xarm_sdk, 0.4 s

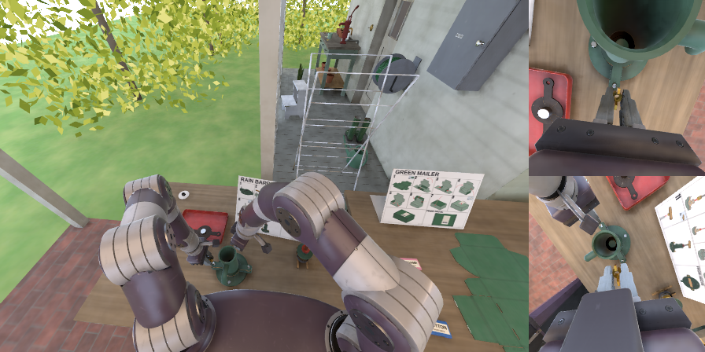R 324 127 265, 5 26 -96, 93 -37 -5, 16. L 311 277 100, 0 -22 -98, -100 1 0, 16. Base. Camera 23 10 955, 69 6 -72, 9 -100 0
right.set_servo_cartesian([324.1, 127.5, 265.2, -176.9, -14.9, 67.6])
right.set_gripper_position(142)
left.set_servo_cartesian([310.7, 277.3, 100.3, -180.0, -12.6, -90.4])
left.set_gripper_position(142)
base.move(0.0, 0.0, 0.0)

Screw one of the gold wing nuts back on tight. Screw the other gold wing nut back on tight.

right.set_servo_cartesian([314.7, 108.7, 152.0, -179.7, -13.6, 66.4])
right.set_gripper_position(2)
left.set_servo_cartesian([310.3, 276.9, 100.8, -180.0, -12.7, -90.4])
left.set_gripper_position(0)
base.move(0.1, 0.0, 0.0)
